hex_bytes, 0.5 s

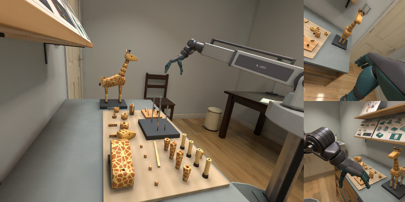R 170 104 1148, 0 100 0, -100 0 7, 93, tips 15 -10 122, 21 103 119, 4 105 123, -13 105 119, -28 101 98. Camera 354, 3 28 96, 100 -10 0

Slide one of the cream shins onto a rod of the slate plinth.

7FB8048018008008003A38008008007BA80080080D4F46DF80D5077468345D482A
